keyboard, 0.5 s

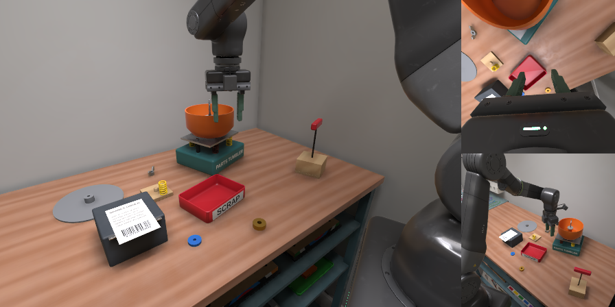R -7 190 653, 0 100 0, 98 0 19, 54. Base. Camera 402, 0 42 91, 100 0 0

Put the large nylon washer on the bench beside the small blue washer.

> a39 r35 w103
